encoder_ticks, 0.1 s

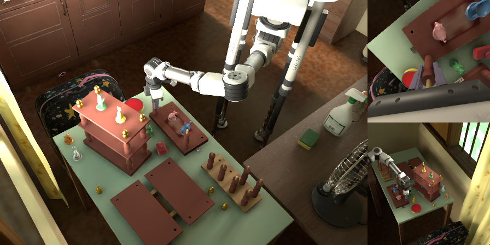R joints 5 96 104 103 -94 -75 -55, 529 -409 104, 0 1 -100, 78 63 0, 24. Torso joints 665. Base. Camera 1466 -3 1276, -59 -17 -79, -33 94 5
2105,3145,3228,3216,981,1189,1419,24,665,0,0,2048

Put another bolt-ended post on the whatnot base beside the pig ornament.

2099,3141,3225,3218,984,1190,1747,0,665,0,0,2048
